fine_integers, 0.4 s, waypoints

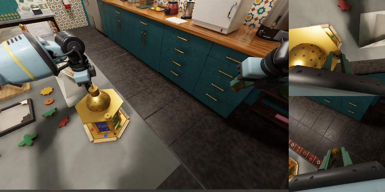R 481 -327 283, 46 -7 -88, -17 -99 -1, 29. L 567 242 174, 1 0 -100, 95 31 1, 25. Base. Head 0 47. Camera 172 0 557, 68 0 -73, 0 -100 0
48133,-32709,28306,30033,-2564,7483,2891,56651,24219,17427,18420,25337,60,2466,0,0,0,-9,8220

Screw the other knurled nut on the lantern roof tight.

48078,-32719,28368,30030,-2566,7494,0,56475,24201,17421,27174,15687,34,48,0,-9,2,-6,8215
